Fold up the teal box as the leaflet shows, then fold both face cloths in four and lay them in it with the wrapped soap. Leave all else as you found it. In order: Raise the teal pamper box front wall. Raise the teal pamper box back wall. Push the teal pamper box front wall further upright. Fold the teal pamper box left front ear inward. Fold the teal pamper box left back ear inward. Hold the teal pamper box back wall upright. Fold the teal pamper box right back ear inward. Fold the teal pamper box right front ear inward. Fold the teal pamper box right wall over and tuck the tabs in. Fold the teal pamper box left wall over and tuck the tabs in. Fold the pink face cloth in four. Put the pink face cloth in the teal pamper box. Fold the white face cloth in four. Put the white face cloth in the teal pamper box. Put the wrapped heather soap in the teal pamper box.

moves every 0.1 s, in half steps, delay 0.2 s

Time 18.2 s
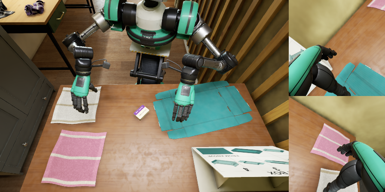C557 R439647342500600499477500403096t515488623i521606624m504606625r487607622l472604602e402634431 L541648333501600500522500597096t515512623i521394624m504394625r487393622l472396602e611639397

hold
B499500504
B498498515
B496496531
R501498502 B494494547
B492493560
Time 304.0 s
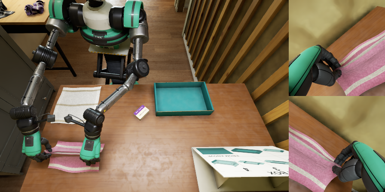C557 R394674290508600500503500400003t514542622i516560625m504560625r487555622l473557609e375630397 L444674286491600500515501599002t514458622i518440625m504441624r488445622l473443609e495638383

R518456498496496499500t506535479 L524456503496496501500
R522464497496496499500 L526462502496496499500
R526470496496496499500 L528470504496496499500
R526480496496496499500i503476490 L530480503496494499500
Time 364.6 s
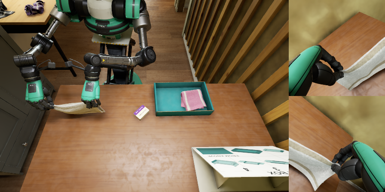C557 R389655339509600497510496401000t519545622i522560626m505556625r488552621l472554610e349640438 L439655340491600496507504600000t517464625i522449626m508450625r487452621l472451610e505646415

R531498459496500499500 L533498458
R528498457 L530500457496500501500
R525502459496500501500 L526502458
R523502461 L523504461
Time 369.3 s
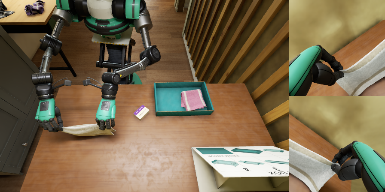C557 R407658314511595471510469405000t519545622i522560626m505557625r488552621l472554610e368636428 L457658314489595470507531595000t517464625i522448626m508450625r487452621l472451610e513647418

R501510535487500498500 L499510536486500502500
R500512540487500498500 L500512540486500502500
R499514542489500497500 L501514542487500500500
R501516544489498499500 L501514542489500499500
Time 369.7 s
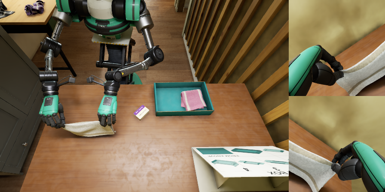C557 R407659319513591460510459409000t519546622i522560626m505557625r488552621l472554610e362645434 L457660319488591460507541591000t517463625i522448626m508450625r487452621l472451610e518652423

R501516542489498499500 L499516542490500501500
R500518540491500499500 L500518540492500501500
R498520540491500499500 L500522540492500501500
R500524538493500498500m500489494 L501522537492498501500e520516529
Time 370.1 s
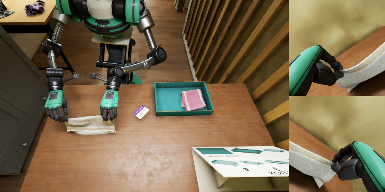C557 R407662327513587453510452413000t519546622i522561626m505557625r488552621l472554610e356653442 L457663327488587452507549587000t517463625i522448626m508450625r487452621l472451610e523657430

R499526536493500498500 L501526535492500501500
R501526531494500500500 L500526532494500502500
R501526529496500499500 L498528528496500501500
R500528527496500499500 L500526525496500501500
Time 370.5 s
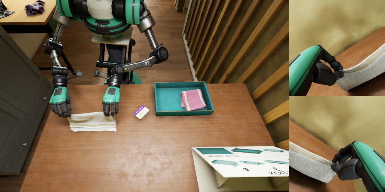C557 R407666334514584448509447416000t519546622i522561626m504556625r488552621l472554610e353659449 L457667335488584447506554584000t517463625i522448626m508450625r487453621l472451610e527661436

R499528523496500499500 L499526523496500499500
R500528519496500499500 L500528519496500499500
R500526515496500499500 L500528515496500499500
R500526513496500499500 L500526513496500501500
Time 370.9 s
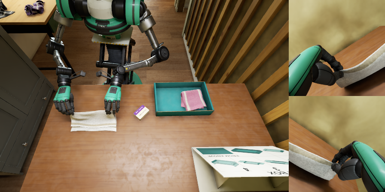C557 R407672340514582445509444418000t519546622i522561626m504556625r488552621l472554610e352664456 L457673340487582445506556582000t517463625i522448626m508450625r487453621l472451610e529664442

R499524511496500499500 L499524511496500501500
R501522508496500499500 L501522508496500499500
R500522506496500499500 L502522506496500499500
R501522504e501506510 L501522504496500501500
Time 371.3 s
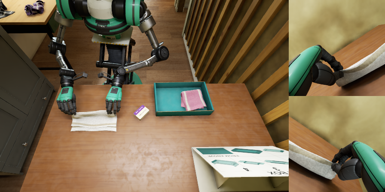C557 R407677342515581443508441420000t519546622i522561626m504556625r488552621l472554610e352667460 L457678343487581442506559581000t517463625i522448626m508450625r487453621l472451610e529667446

R501520502496500499500 L499520503496500501500
R501516502 L499518503
R499512503 L501512502498500501500
L500504500498500501500
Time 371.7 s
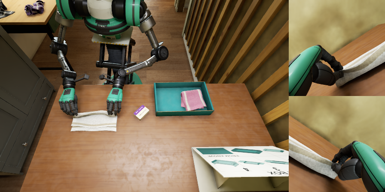C557 R407681343515579440508439421000t519546622i522561626m504556625r488552621l472554610e353669463 L457682343487579440506561579000t517463625i522448626m508449625r487453621l472451610e529668449

R500500500
hold
hold
R501490497 L502488499502500499500e507490489
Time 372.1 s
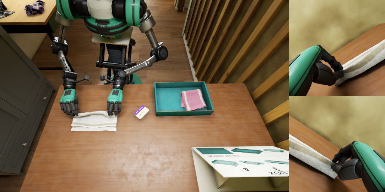C557 R407683343515578440508438422000t519546622i522561626m504556625r488552621l472554610e353670463 L457684344487578439506562578000t517463625i522448626m508449625r487453621l472451610e528669449

R501482496503500501500 L503480497506500500500
R501478496 L503474495
R501478496504500501500 L501478496504500499500
R503478495 L500476494504500499500
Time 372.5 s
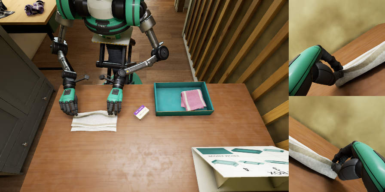C557 R407681342515579441508439421000t519546622i522561626m504556625r488552621l472554610e353669462 L457682343487580441506560580000t517463625i522448626m508449625r487453621l472451610e530668448

R502474493504500501500 L500476494
R501478491 L501476491504500501500
R501474489503500501500 L501474489
R500476487504500501500 L500474487504500499500
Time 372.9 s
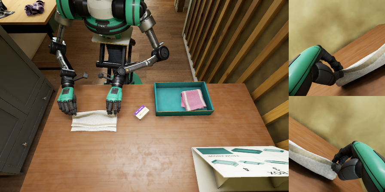C557 R407677341514581443508441419000t519546622i522561626m504556625r488552621l472554610e352667459 L457677342487581443506558581000t517463625i522448626m508449625r487453621l472451610e530666445

R500474487 L500474487504502499500
R500474485504500501500 L500474487
R500474485 L500474485504500501500
R501472483504500501500 L499474484
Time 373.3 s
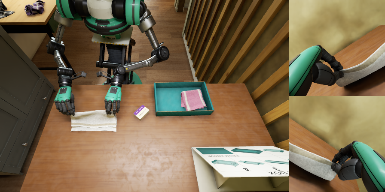C557 R407672339514582445509443418000t519546622i522561626m504556625r488552621l472554610e352664455 L457672339487583445507556583000t517463625i522448626m508450625r487453621l472451610e529664441

R500474481 L500474479504500499500
R499474477504500501500 L501474477504500499500
R498476475 L501476477504500501500
R500480473 L500480473
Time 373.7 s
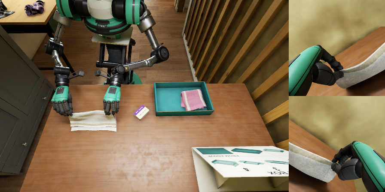C557 R407667335514584447509446417000t519546622i522561626m504556625r488552621l472554610e353660451 L458667336487584448507553584000t517463625i522448626m508450625r487453621l472451610e528662437

R502486472 L499486471
R500500475e507486481 L500500473
R500514481 L500514481e496496493
R498524494 L501524496
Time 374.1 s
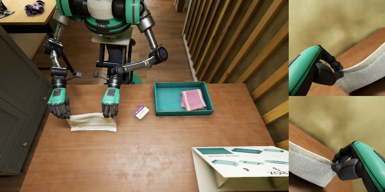C557 R407663330514584448509447416000t519546622i522561626m504556625r488552621l472554610e355657446 L458664330487585449506552585000t517463625i522448626m508450625r487453621l472451610e526659433

R501524510 L501524510497500499500
R500526521497500499500 L500526521496500499500
R500522525496500499500 L500524525
R500522525496500499500 L500522525496500501500
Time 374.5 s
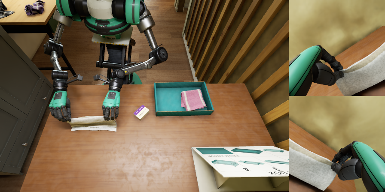C557 R407668329514584448509447416000t519546622i522561626m504556625r488552621l472554610e355657446 L458669330487585448507553585000t517463625i522448626m508450625r487453621l472451610e525660433

R499522523496500499500 L499522523496500501500
R501524523496500499500 L501524523496500499500
R500522521496500499500 L501522523496500499500
R500522521496500499500 L500520521496500501500
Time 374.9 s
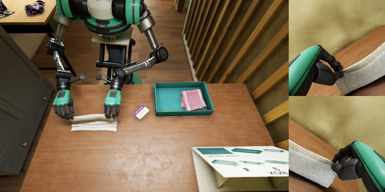C557 R407673334514582445508444418000t519546622i522561626m504556625r488552621l472554610e354661451 L457673334487583446506555583000t517463625i522448626m508450625r487453621l472451610e527663438

R500522519 L500520519496500501500
R499522517496500499500 L499522517496500499500
R499520515 L501520516496500499500
R501520516496500499500 L500520515496500501500
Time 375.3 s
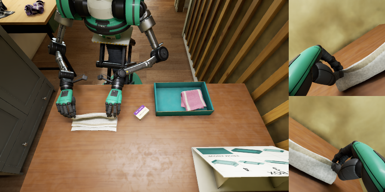C557 R407677337514581443508442419000t519546622i522561626m504556625r488552621l472554610e353665456 L458677338487582444506557582000t517463625i522448626m508449625r487453621l472451610e528665443

R501518516 L500518515496500501500
R501518516496500499500 L500518515496500501500e505506515
R498516513496500499500 L500518515496500499500e505506515
R500516513496500499500 L500518515496500499500e503506516
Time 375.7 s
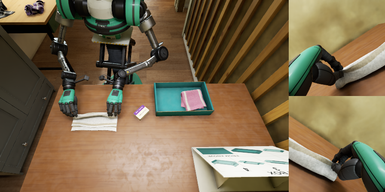C557 R407681341515579441508439421000t519546622i522561626m504556625r488552621l472554610e354668460 L457682341486580441506560580000t517463625i522448626m508449625r487453621l472451610e529668447

R500516513 L499516515496500501500e501508516
R501510508498500501500 L499508509
hold
hold
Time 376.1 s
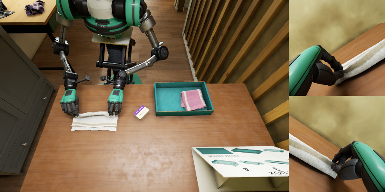C557 R407685343515578439508438422000t519546622i522561626m504556625r488552621l472554610e354671464 L457685344486578439506562578000t517463625i522448626m508449625r487453621l472451610e529669450

R500500500
L500500500
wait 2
R501502508 L501502508
R500504515497500499500 L500504515
R500506519 L500506519
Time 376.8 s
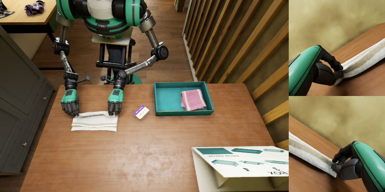C557 R407685344515578439508437423000t519546622i522561626m504556625r488552621l472554610e355671465 L457685344486578439506562578000t517463625i522448626m508449625r487453621l472451610e529669450

R500506521 L500506521
R498504521 L500506521
R500504519 L500502519
R500502513 L500502513
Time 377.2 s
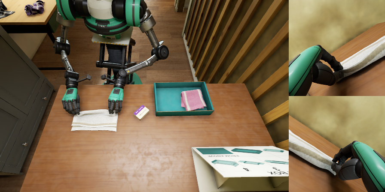C557 R407686347515577438508436423000t519546621i522561626m504556625r488552621l472554610e354673468 L457686348486578439506562578000t517463625i522448626m508449625r487453621l472451610e530670453

hold
hold
hold
R500498500t502530482i497474489m500490495 L500498500502500499500t504459478i496526487m497510495l500499500
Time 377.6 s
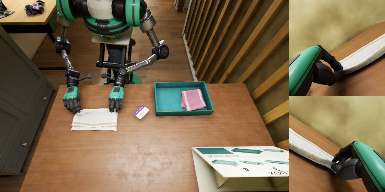C557 R407687350515577438508436423000t519546621i522561626m504556625r488552621l472554610e354673471 L457687350486578439506562578000t517463625i522448626m508449625r487453621l472451610e531670454

Rt499515493i498483494m500495498r500503500l500502500 L500496500t501473489i497515493m497505497r500496501l499495500
R500496500502498499500t497497501i498493498m500501500r500505500l500505500 Lt499493498i499500498m497497500r500491500l500491500
Rt496489503i497498499m501504501r500507500l501506500 Lt499498499i500497499m498496500r500492500l500493500
R500496500t496486503i499499499m501506501r500506500l500506500 Lt500504499i502493498m498491500r500491500l500492500
R501498502t496488502i499499499r500503500 L501498502497500499500t499502500i501497499m498496500r500497500l501497500
